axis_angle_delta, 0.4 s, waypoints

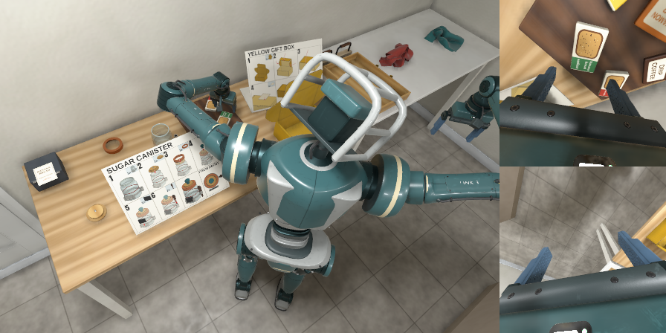R 346 -461 400, 0 0 -100, 0 100 0, 110. L 534 394 108, 28 -2 -96, 9 100 1, 84. Base. Camera -498 112 1159, 57 7 -82, 22 -97 7

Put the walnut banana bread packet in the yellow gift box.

right position: 0.0 0.0 0.0
left position: -0.5 0.2 -7.9; rotation: 0.00 -0.06 1.00 1.0
base: 0.0 0.0 0.0
